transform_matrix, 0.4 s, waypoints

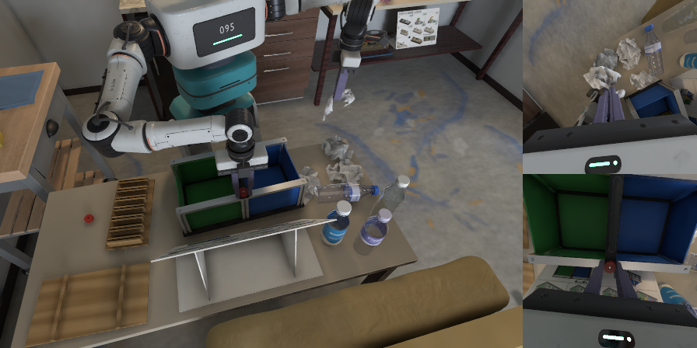R 470 -168 918, 0 -1 -100, 40 92 -1, 26. L 398 251 1038, 0 -1 -100, 76 -65 0, 2. Base. Camera 892 -409 1616, -50 36 -79, 58 82 1
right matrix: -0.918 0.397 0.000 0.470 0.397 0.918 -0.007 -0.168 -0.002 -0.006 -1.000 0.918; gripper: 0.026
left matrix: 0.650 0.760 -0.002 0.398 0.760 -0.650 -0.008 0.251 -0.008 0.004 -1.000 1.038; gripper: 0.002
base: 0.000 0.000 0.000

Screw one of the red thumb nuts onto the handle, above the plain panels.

right matrix: -0.305 0.952 -0.003 0.470 0.952 0.305 -0.011 -0.167 -0.009 -0.006 -1.000 0.919; gripper: 0.000
left matrix: 0.650 0.760 0.002 0.398 0.760 -0.650 -0.018 0.251 -0.012 0.013 -1.000 1.038; gripper: 0.000
